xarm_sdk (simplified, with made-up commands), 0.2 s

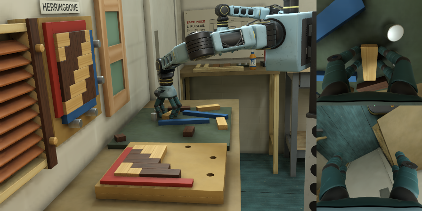R 493 -196 248, 0 0 -100, 0 100 0, 112, tips 19 -66 131, 19 66 131, -19 66 131, -19 -66 131. L 460 359 35, 0 0 -100, 99 13 0, 37, tips 18 27 131, 19 -26 131, -19 -27 131, -19 26 131. Base. Camera -513 1551 462, 63 -74 -24, -77 -64 -7
right.set_servo_cartesian([493.4, -195.7, 248.4, -180.0, -0.1, 180.0])
right.set_gripper_position(850)
right.move_thumb(18.6, -65.8, 131.2)
right.move_index(18.6, 65.7, 131.2)
right.move_middle(-18.6, 65.7, 131.2)
right.move_ring(-18.6, -65.7, 131.2)
left.set_servo_cartesian([459.6, 359.3, 35.4, -180.0, -0.1, 97.5])
left.set_gripper_position(279)
left.move_thumb(18.3, 26.5, 130.6)
left.move_index(18.6, -26.3, 131.2)
left.move_middle(-18.6, -27.2, 130.8)
left.move_ring(-18.6, 26.4, 130.9)
base.move(0.0, 0.0, 0.0)

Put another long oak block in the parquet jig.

right.set_servo_cartesian([493.3, -195.5, 248.4, -180.0, -0.1, 180.0])
left.set_servo_cartesian([459.6, 359.0, 36.5, -180.2, -0.1, 97.7])
left.set_gripper_position(234)
left.move_thumb(18.3, 23.5, 130.6)
left.move_index(18.6, -22.9, 131.2)
left.move_middle(-18.6, -24.4, 130.8)
left.move_ring(-18.6, 22.4, 130.9)
